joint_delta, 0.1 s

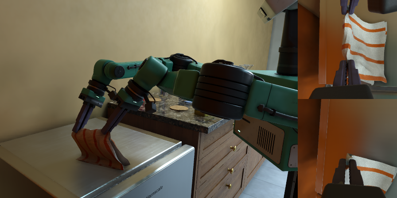R joints 108 46 -108 81 103 -58 77, 636 -216 100, 40 27 -88, -60 -65 -47, 7. L joints 104 3 -97 92 68 -77 45, 535 -122 131, 56 -9 -82, -63 -68 -36, 3. Torso joints 687. Camera 498 581 387, -12 -97 -22, -99 12 4

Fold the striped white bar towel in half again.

R474478526478485589536499 L518532484480475511413501
